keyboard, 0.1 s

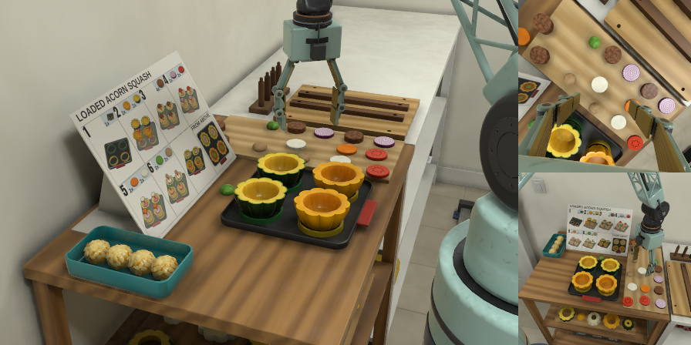R 120 612 1406, 0 100 0, 98 0 22, 121. Base. Camera 713, 0 48 88, 100 0 0

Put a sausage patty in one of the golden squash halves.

> d14 f1 w8 x36
